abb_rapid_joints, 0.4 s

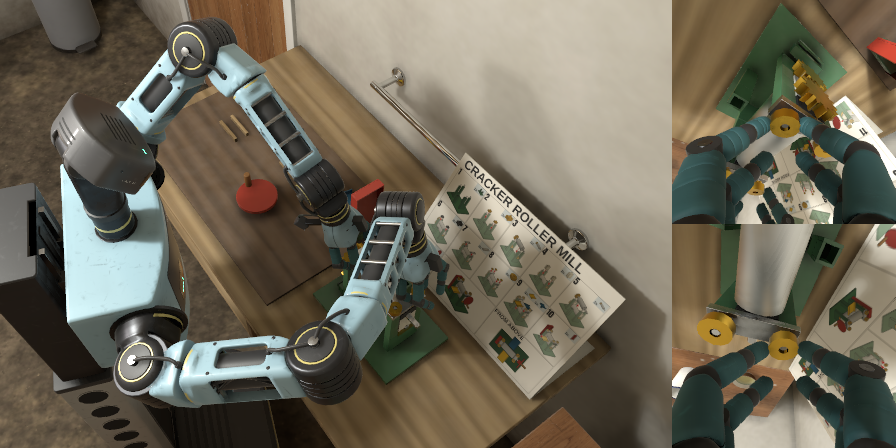R joints 110 25 -106 84 -90 90 -163, 561 -148 1017, 22 -26 -94, 77 64 0, 23, tips 18 -20 130, 19 19 130, -19 19 130, -19 -18 130. L joints 143 3 -132 104 -51 41 132, 461 -34 1016, 29 -17 -94, 50 87 0, 22, tips 18 20 132, 19 -19 131, -19 -18 131, -19 19 131. Torso joints 674. Base. Camera 244 -688 2119, 15 55 -82, 96 -26 -1
T_ROB_R: MoveAbsJ [110.1,24.6,-106.4,83.9,-90.3,90.4,-163.0], vmax, fine, tool0;
T_ROB_R: g_MoveTo 23.3;
T_ROB_R: Set_thumb [18.4,-20.1,130.5];
T_ROB_R: Set_index [18.6,19.5,130.2];
T_ROB_R: Set_middle [-18.6,19.5,130.2];
T_ROB_R: Set_ring [-18.6,-18.3,130.2];
T_ROB_L: MoveAbsJ [143.0,3.3,-131.9,103.7,-50.7,40.7,131.9], vmax, fine, tool0;
T_ROB_L: g_MoveTo 22.3;
T_ROB_L: Set_thumb [18.2,19.7,131.9];
T_ROB_L: Set_index [18.6,-18.7,131.3];
T_ROB_L: Set_middle [-18.6,-17.9,131.2];
T_ROB_L: Set_ring [-18.6,19.2,131.1];
Set_torso [674.5];
Set_base [0.0,0.0,0.0];

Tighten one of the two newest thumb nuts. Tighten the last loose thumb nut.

T_ROB_R: g_MoveTo 22.9;
T_ROB_R: Set_thumb [18.3,-18.7,131.1];
T_ROB_R: Set_index [18.6,18.5,131.1];
T_ROB_R: Set_middle [-18.6,19.3,130.6];
T_ROB_R: Set_ring [-18.6,-15.3,131.2];
T_ROB_L: g_MoveTo 5.0;
T_ROB_L: Set_thumb [18.2,7.8,127.9];
T_ROB_L: Set_index [18.6,-2.7,125.5];
T_ROB_L: Set_middle [-18.6,-2.8,126.0];
T_ROB_L: Set_ring [-18.6,4.6,126.0];
